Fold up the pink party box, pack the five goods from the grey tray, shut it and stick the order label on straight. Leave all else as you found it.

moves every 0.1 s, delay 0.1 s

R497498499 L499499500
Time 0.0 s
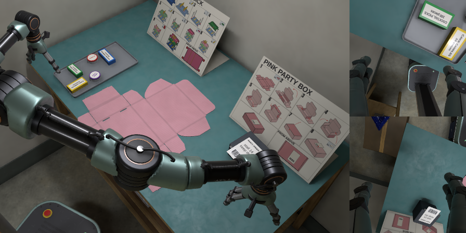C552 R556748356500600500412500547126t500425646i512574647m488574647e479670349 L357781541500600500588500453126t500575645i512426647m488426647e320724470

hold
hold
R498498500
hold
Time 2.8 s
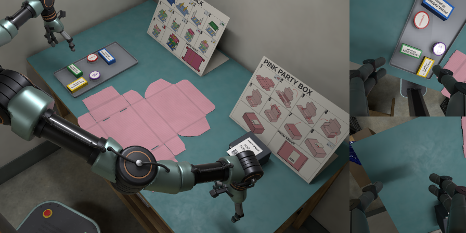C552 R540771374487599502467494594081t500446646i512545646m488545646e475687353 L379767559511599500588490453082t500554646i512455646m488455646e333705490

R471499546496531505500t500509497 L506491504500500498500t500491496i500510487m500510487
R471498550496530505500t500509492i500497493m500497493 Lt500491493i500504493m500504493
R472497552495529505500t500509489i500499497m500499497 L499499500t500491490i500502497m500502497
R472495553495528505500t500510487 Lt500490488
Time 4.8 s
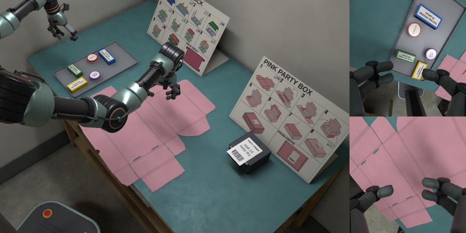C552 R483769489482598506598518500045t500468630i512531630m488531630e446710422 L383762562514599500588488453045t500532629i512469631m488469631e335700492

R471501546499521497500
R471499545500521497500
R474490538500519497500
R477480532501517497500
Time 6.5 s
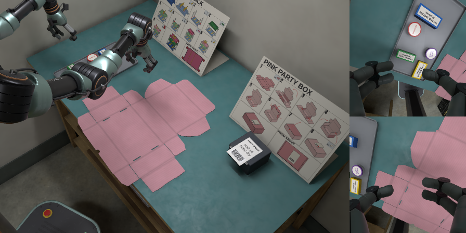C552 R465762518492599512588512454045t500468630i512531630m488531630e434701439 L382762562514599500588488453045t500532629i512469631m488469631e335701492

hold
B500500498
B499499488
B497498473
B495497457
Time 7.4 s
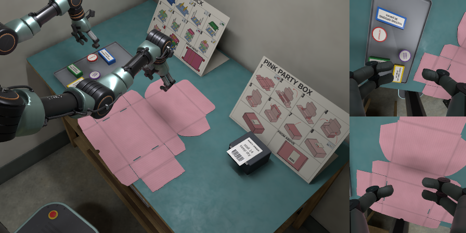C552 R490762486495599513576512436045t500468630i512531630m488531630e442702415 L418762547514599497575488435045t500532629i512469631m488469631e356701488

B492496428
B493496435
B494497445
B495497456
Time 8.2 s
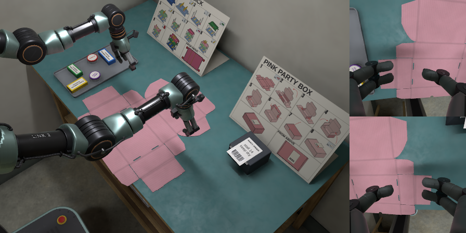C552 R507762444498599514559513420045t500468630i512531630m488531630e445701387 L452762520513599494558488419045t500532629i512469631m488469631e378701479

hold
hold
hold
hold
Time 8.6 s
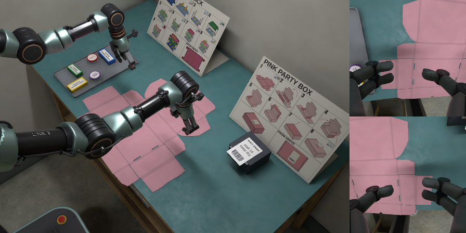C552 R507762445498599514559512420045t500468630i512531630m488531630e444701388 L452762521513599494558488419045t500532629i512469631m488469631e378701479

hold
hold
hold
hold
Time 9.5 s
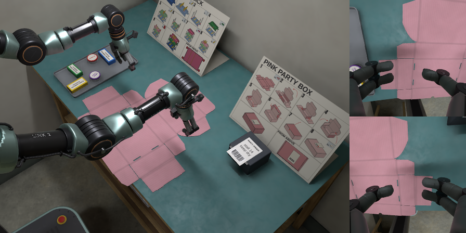C552 R507765445499599514559512420045t500468630i512531630m488531630e444705388 L452765521513599494558488419045t500532629i512469631m488469631e378705479

R499525499e502518502 L499525499e502517502
R499522499e502517501 L499522499e502517502
R498520499e502518501 L499519499e502517502
R498520499e502518502 L499519499e502517502
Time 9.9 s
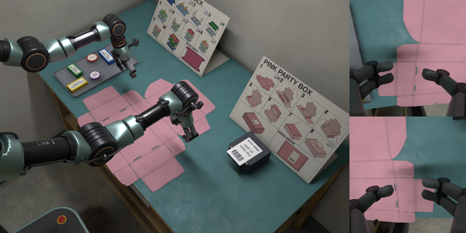C552 R507774445498599514559512420045t500468630i512531630m488531630e445712388 L452774521513599494558488419045t500532629i512469631m488469631e378711479

R498520499e502518502 L499520499e502518502
R499519499e502518502 L498520499e502518501
R499518499e502518501 L498519499e502518501
R499519499e502518501 L498519499e502518501
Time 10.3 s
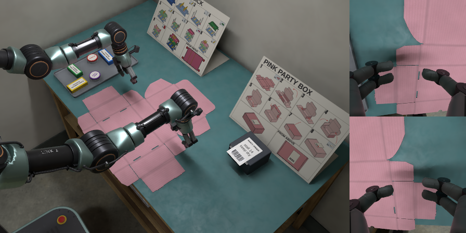C552 R507784445498599514559512420045t500468630i512531630m488531630e445723388 L452784521513599494558488419045t500532629i512469631m488469631e378722479

R499518499e502518501 L499518499e502518501
R499513499e502518501 L499513499e502518501
hold
hold
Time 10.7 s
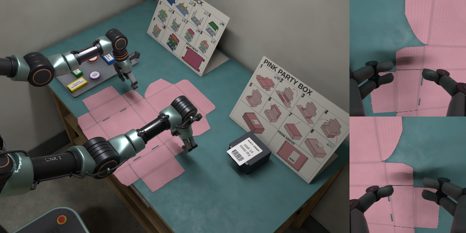C552 R507791445498599514559512420045t500468630i512531630m488531630e444731388 L452791521513599494558488419045t500532629i512469631m488469631e378730479

hold
R498500499
hold
hold
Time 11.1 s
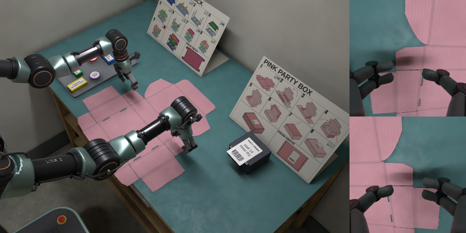C552 R507791445498599514559512420045t500468630i512531630m488531630e445730388 L452791521513599494558488419045t500532629i512469631m488469631e378730479

hold
hold
hold
hold
R497506499 L497507499
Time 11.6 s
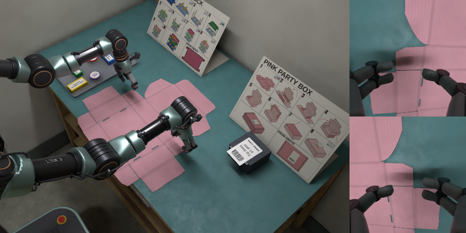C552 R507791445498599514559512420045t500468630i512531630m488531630e445730388 L452791521513599494558488419045t500532629i512469631m488469631e378730479

R496515499501500499500 L495515499
R494526500 L492525499
R493530500 L492529500501499499500
R494528499500500499500 L493528499
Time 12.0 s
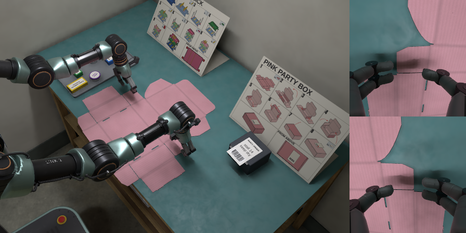C552 R506799445499599515559513420045t500468630i512531630m488531630e444731387 L450799521513599494558488420045t500532629i512469631m488469631e377731479

R496522499 L495523499
R498516499501500499500 L498516499501500499500
R498513499501500499500 L499513499
R499507498 L499507499
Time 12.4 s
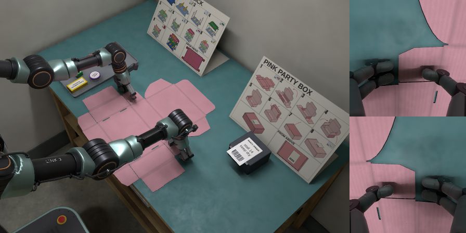C552 R505808445500599515559512420045t500468630i512531630m488530629e444731388 L449808521514599496559488420045t500532629i512469630m488470629e377731480

Rm500502502
R498503499 Lm500498502
Rm500503503 Lm500497503
R497503500 L499503497i500499501
R495501503501500500500i500501501m500504504 L501502494m500496504
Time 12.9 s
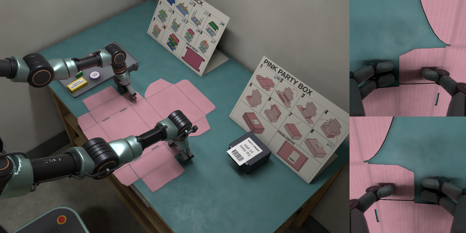C552 R505808445501599515559512420045t500468630i512531630m488529628e444730388 L449808522514599496559489420044t500532629i512470630m488471629e378730480

R493500506 L504500490500500499500i500498501
R491500508501500500500m500503504 L505501488i500499500
R491501508 L505501489
R493499505 L503499492m500499503
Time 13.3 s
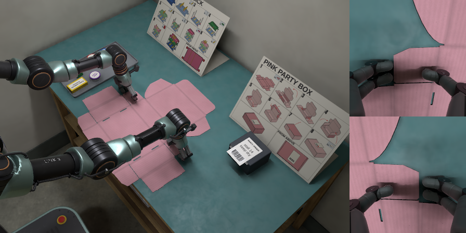C552 R503808448502599516559512420047t500468630i512531631m488533631e442731389 L451808519514599497559489420047t500532629i512468631m488467630e378731478

R495495503500500501500m500500503 L501495494i500501500
R496491502i500498499m500499502 L501491495498500500500m500501502
R496487502500500502500m500497500 L501487495m500503500
R495483503501500503500m500495499 L502482495498500499500m500504499
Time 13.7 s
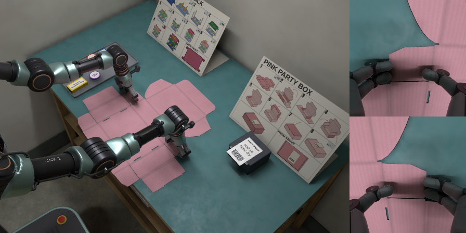C552 R502806449501599515559512420049t500468630i512532631m488536634e441732390 L452807517514599496559489420048t500532629i512468631m488464633e378732477

R494480505503499503500m500494498 L502481493496500498500m500506498
R492480507505499504500m500492497 L505480490494501496500m500508497
R490482510507499506500m500490496 L507482487493501495500m500510497
R488484514508500507500m500488496 L510484484492500495500m500512496
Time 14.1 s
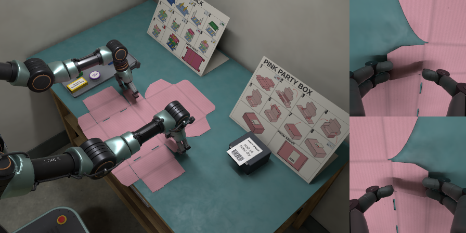C552 R501798451496598519559518421050t500468630i512531631m488540633e442732389 L453798515517598490557482420050t500532629i512469631m488460633e377733477

R485487517508500507500m500484496 L512487481491500494500m500516496
R482490521509500507500m500481496 L515490477490500493500m500519495
R479496524511500508500t500502500i500496500m500486500 L517496474489500492500t500498500i500505500m500515500
R478505526512500509500t500503500i500495500m500492503 L519504471488500491500t500497500m500509503
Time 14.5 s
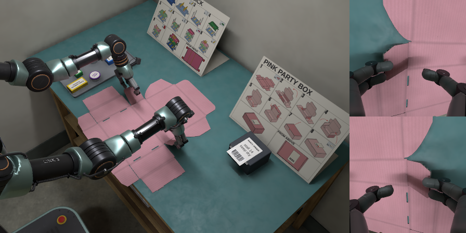C552 R497790457490595529558529424048t500468630i512530630m488537627e442731390 L457790510524595481556471422049t500532629i512470630m488462627e378732477

R479514525513501510500i500497502m500499506 L518514472487500491500t500498500i500504501m500503506
R481523521512501509500t500505500 L516523475487499491500t500496500m500496507
R486523518512501507500t500504499i500501502m500502502 L512529480489499492500t500496500m500494506
R487515517509501503500t500505499i500499500m500496499 L511521483494499492500t500494499i500499502m500500501
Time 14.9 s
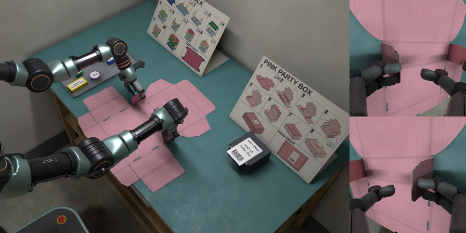C552 R489794465480589542554546429039t500471630i512524630m488531631e441732390 L464792500533589469552455427036t500529629i512480628m488472629e378732476

R485514513506502500500i500498499m500496498 L508514483498499493500i500501500m500503499
R486515510504502498500t500503499i500498499m500496499 L505516484500498496500t500496499i500502499m500504499
R491515505t500503499i500498499m500497499 L503515490501498498500t500497499i500503499m500503499
R503499496499501498500t500503499i500498500m500497500 L497498502502499500500t500497499m500503499
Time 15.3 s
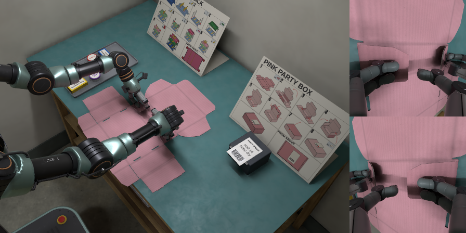C552 R484802472480584551552553433031t500477628i512522630m488527630e438734391 L469802494541584465549447431030t500523628i512479629m488472630e378733474

R511482488496500499500t500503499i500497499m500497500 L491482513502500503500t500497499i500503500m500502500
R514480483494499498500t500503499i500496499m500497500 L488480518504501505500t500497499i500503499m500503500
R512485483492499497500t500503500 L488486516505501506500t500497499
R510493483490499497500t500504499i500496499m500497499 L487493514506501508500t500496499i500504499m500504500
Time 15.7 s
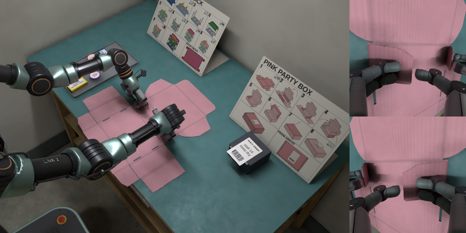C552 R489797468482587545553547430024t500480627i512519629m488523629e439734390 L466797499537587469551453428023t500519627i512482629m488476629e377734474

R510495484490499496500t500503500i500497500m500498500 L487495515507501509500t500497500i500503500m500502500
R509499485490499495500t500505498i500496499m500496499 L488499514508501509500t500496499i500504499m500503499
R509502487490499494500t500503499i500497500m500497500 L489502513508501508500t500495499i500505499m500504499
R507502489491499495500t500501503i500498503m500495502 L491502510508500507500t500495499i500505499m500505499
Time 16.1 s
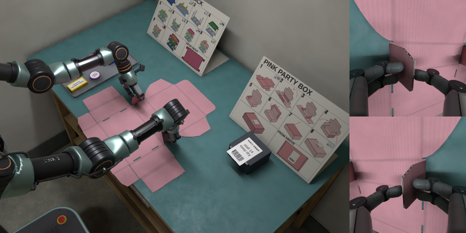C552 R493796461487594532557533425016t500485626i512515628m488520628e441731391 L461797505526594478555467424016t500515626i512486628m488479628e379732476

R504502492493500496500t500500503i500498502m500497502 L493502506507500505500t500500503i500502503m500502502
R502502496494500497500t500501503i500497502m500497502 L497502502505500504500t500500503i500501503m500502502
R500501499495500497500t500503501i500495501m500496501 L500501500504500503500t500499503i500502502m500503502
R500499500t500504500i500495500m500495500 L501500500503500502500t500497501i500504501m500504501
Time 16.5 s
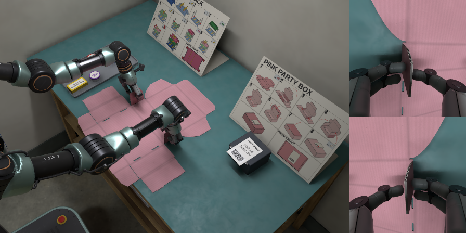C552 R495798459491597523558524422012t500485629i512513630m488517631e441730393 L459798508520597485557476421011t500513628i512489630m488482630e380731475

Rt500504500i500495500m500495500 Lt500497500i500505500m500504500
Rt500504500i500495500m500495500 Lt500496500i500505500m500505500
Rt500503500i500495500m500495500 Lt500501500i500500499m500505500
R498499499t500498500i500500499m500495500 Li500500499m500505500
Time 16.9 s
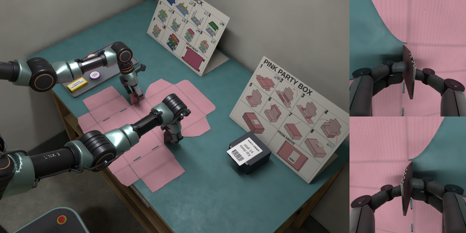C552 R496798459493598521559521422002t500490630i512508632m488511631e441728394 L459798509518598488557480421003t500510630i512492631m488487630e381730475

Rm500495500 Lm500505500
Rt500503498i500497498m500499499 Lm500505500
Rt500508496i500494497m500498497 L498498499m500505500
Rt500511494i500491496m500495496 Lt500497499i500502499m500501499
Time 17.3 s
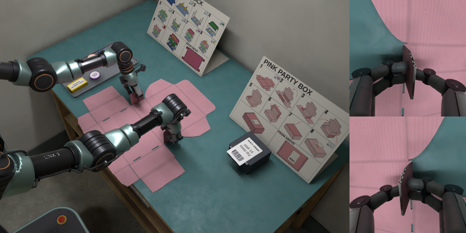C552 R496798459493598521559521422001t500489630i512507630m488507631e441728394 L459798509518598488557480421003t500512629i512492630m488492631e381730474

Rt500510494m500494496 Lt500493496i500505498m500503497
Ri500491495 Lt500490494i500507496m500506495
Ri500490495
Li500508496m500508495
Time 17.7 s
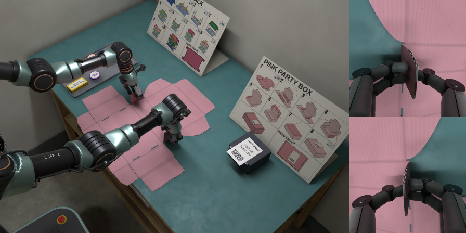C552 R496798459493598521559521422000t500491629i512507630m488507630e441728394 L459798509518598488557480421001t500510629i512492630m488492630e381730474

hold
B499499500
B494492502
B485480506
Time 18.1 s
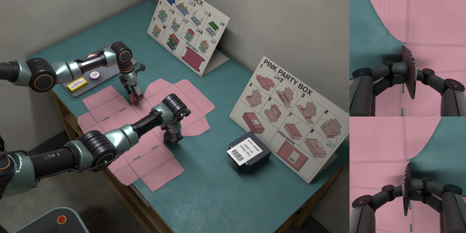C552 R496798459493598520559521422000t500491629i512507631m488507630e441728392 L459798509518598488558480421001t500510629i512493630m488492630e381730473

B476467511
B470457513
B468455514
B470458513
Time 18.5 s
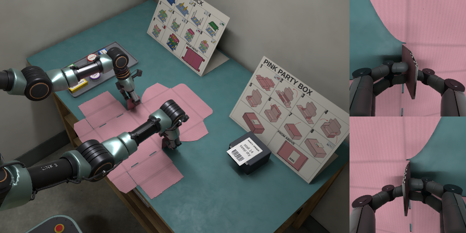C552 R494798446493598520561520423000t500491629i512507631m488507630e441729376 L455798495518598489560480423001t500510629i512493630m488492630e378731455

B475466511
B483476508
Rt500508495i500489493m500494497
hold
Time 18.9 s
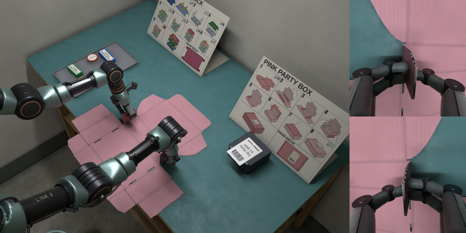C552 R492798433492598520563521425000t500491629i512507631m488507630e442728366 L452798481518598489562480424001t500510629i512493630m488492630e376730443

hold
hold
hold
hold
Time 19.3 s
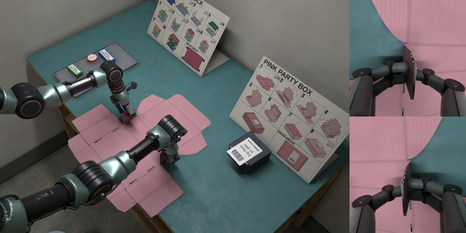C552 R492798435492598520563520425000t500491629i512507631m488507630e441728367 L452798483518598489562480424000t500510629i512493630m488492630e376730444

hold
hold
hold
hold
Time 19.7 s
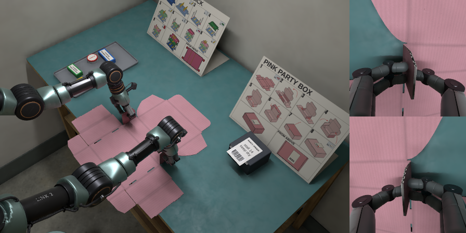C552 R492798434492598520563521425000t500491629i512507631m488507630e441728366 L452798482518598489562480424000t500510629i512493630m488492630e376730443

R499498499500500500500 L499498499500500500500
hold
hold
R498498499 L498499498
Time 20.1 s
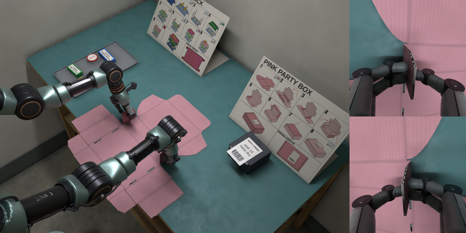C552 R492798434492598520563520425000t500491629i512507631m488507630e441728366 L452798482518598489562480424000t500510629i512493630m488492630e376730443

hold
hold
Lt500495499i500506499m500505500
Rt500507496i500488492m500495498 Lt500506509i500491511m500490511
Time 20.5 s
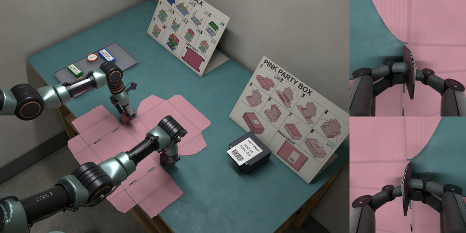C552 R492798434492598520563520425000t500491629i512507631m488507630e441728366 L452798482518598489562480424000t500510629i512493630m488492630e376730443

Lt500533520i500465520m500465520
Lt500553517i500440515m500441515
R499499499 L499499500t500553507m500446505
Li500469498m500466497
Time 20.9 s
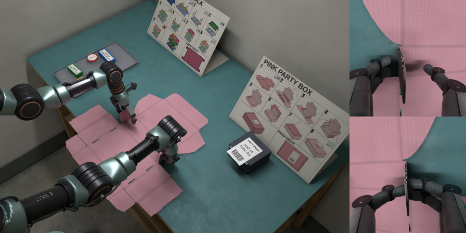C552 R492798435492598520563521425000t500491629i512506630m488507630e441728366 L452798482518598489562480424099t500557649i512442650m488441650e376730443

Lt500515497i500486497m500485496
Lt500507498i500491498
Lt500503499
Rt500507497i500491495m500496499 Lt500503499m500499500
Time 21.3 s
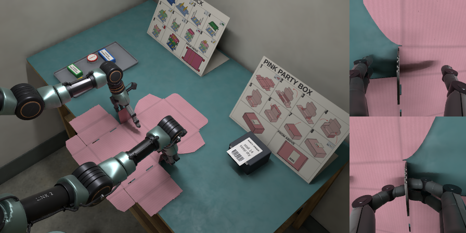C552 R492798434492598520563521425000t500491629i512506630m488507630e441728366 L452798482518598489562480424126t500573646i512427647m488427646e376730443

Rt500498505i500498502m500504505 Lt500502499
Rt500476518i500523517m500528518
Rt500451519i500550519m500544519
Rt500443510i500561511m500555511
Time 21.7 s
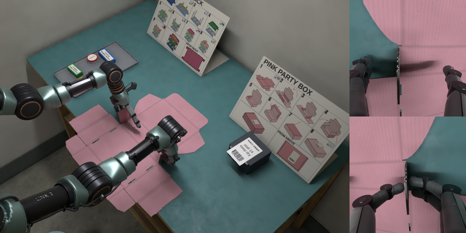C552 R492798434492598520563521425043t500469647i512527647m488530647e441728366 L452798482518598489562480424126t500575645i512426647m488426647e376730443

Rm500542500
Ri500523496
Rt500490497i500510497m500511496
Rm500505498
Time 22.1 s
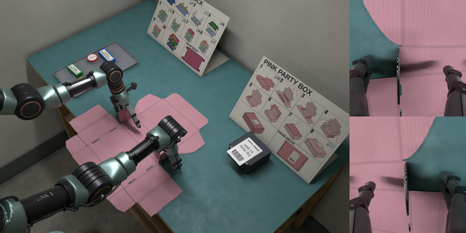C552 R492798434492598520563521425124t500429647i512570648m488570648e441728366 L452798482518598489562480424126t500575645i512426647m488426647e376730443

Rt500496498
R499496498t500505500i500495500m500495500 L498496499t500494500i500505500m500505500
R498488497501499500500t500512500i500488500m500488500 L497488499500501499500t500488500i500512500m500512500
R497477495503497499500t500513500i500488500m500488500 L495477498500503497500t500488500i500511500m500512500
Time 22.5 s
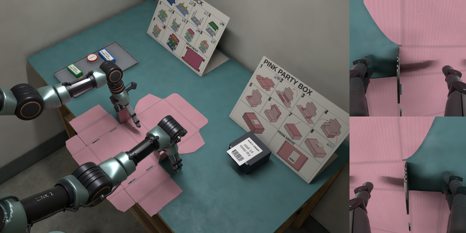C552 R492796434492598520563521426119t500431646i512567647m488567647e441729366 L452797482519598489562480424120t500569646i512432647m488432647e376731443

R495465493504496499500t500509499i500489499m500489499 L492464497500505496500t500490500i500511500m500511500
R494458492504495499500t500507500i500489500m500489500 L491458497500505496500t500493500i500504500m500504500
R495461493504496499500t500505500i500489500m500489500 L492462498499505496500t500495500i500504500m500504500
R494473493504494499500t500505500i500495500m500490500 L495473497499506497500t500499500i500504500m500503500
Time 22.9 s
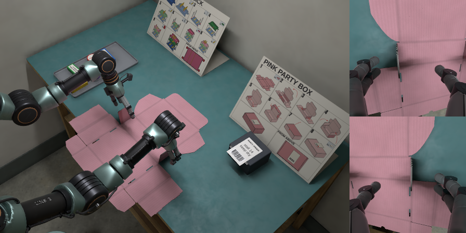C552 R490781432492596526568524431093t500442646i512553647m488553647e437736362 L449781481524596487555476420100t500558646i512441647m488441647e372736441

R486488488506486495500t500506500i500495500m500495500 L497484495500513495500t500501500
R477497482509478490500t500508500i500496500m500496500 L500492492502520493500t500499500
R468502476511473487500t500498500i500498500m500498500 L499495490502525492500i500502500m500503500
R464501473512469486500t500503500i500494500m500493500 L499494489503528491500t500501500i500500499m500500499
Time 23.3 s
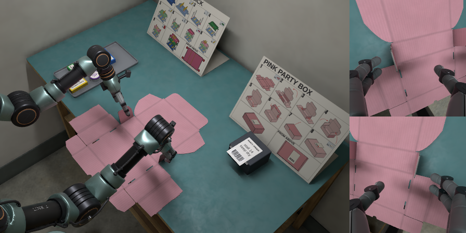C552 R484778427495594534584522450082t500449646i512548647m488547647e431743358 L449777479528595483536474410096t500557646i512444647m488444647e371737441

R464502473513468485500i500498500m500499500 L499495488503530490500t500497500i500502500m500502500
R465503473513467485500t500506500i500499500 L501496487503533489500t500499500i500499500m500499500
R465506473513467484500t500503500 L503497486504532488500
R465508474512469484500 L504499485504530488500i500499500
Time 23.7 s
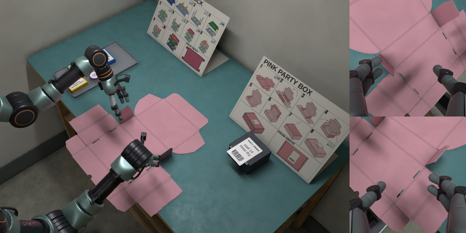C552 R468780415496586550600503502076t500452646i512546647m488545647e412758339 L450775474532591473484477404094t500556646i512444647m488444647e369738441

R463514474511472484500m500501500 L505502483505528488500
R464519475510476484500 L505503482505526488500
R464525476510480484500 L507506480506525487500
R464529477510482483500 L509510478507526486500
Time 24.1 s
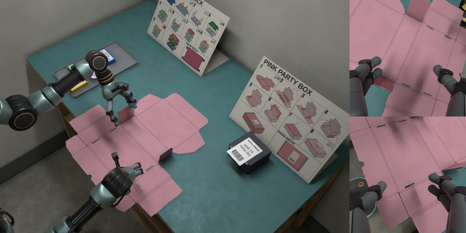C552 R453787405496579561591477535077t500452646i512546647m488546647e395763322 L453777466536587466445490417095t500556646i512444647m488444647e369740439

R468527480508485484500 L510516477506523486500
R475521484506488488500 L509523480504518489500
R486512491504493493500 L508531485502511492500
R495505496502497497500 L508540489499505495500
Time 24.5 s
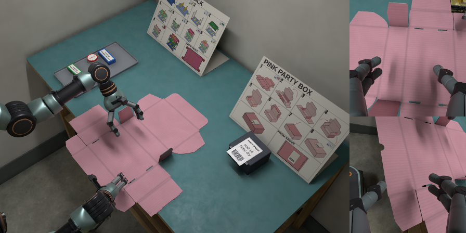C552 R442796398498573568578458547077t500452646i512546647m488546647e381761310 L457786458540583461425506434095t500556646i512444647m488444647e369742434

L506540492498501497500
L504532495499500498500
L501519496
L499506497500500499500
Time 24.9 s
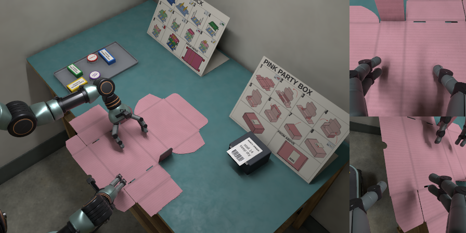C552 R443797398498573568577458547077t500452646i512546647m488546647e381761309 L459800456542581459424507435095t500556646i512444647m488444647e369742435

hold
hold
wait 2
R499500500 L500499500
R499500501 L500499501
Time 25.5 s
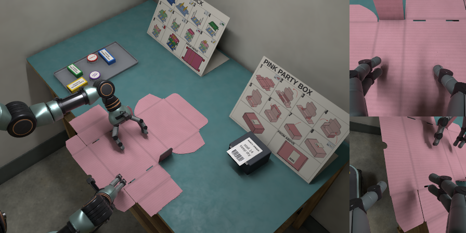C552 R442797398498573568577458547077t500452646i512546647m488546647e381761309 L459800455543581459424507435095t500556646i512444647m488444647e369742435

hold
R500499500 L500499500
hold
hold
